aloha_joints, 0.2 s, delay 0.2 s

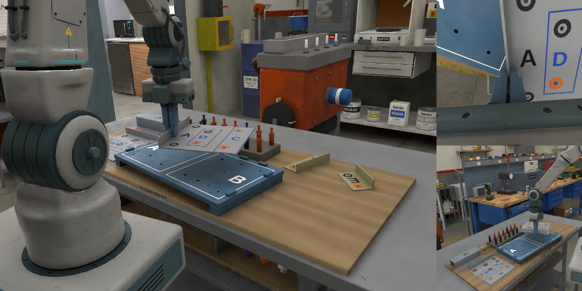R joints -4 6 3 132 0 42 -3, 399 40 995, 0 1 -100, 16 -99 -1, 3. Torso joints 529. Camera -271 -437 1254, 83 44 -35, 45 -89 -5
[-0.065, 0.107, 0.052, 2.301, 0.003, 0.732, -0.046, 0.02, 0.529]

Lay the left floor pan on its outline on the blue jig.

[-0.298, 0.250, 0.102, 2.103, -0.034, 0.784, 0.623, 0.00, 0.529]
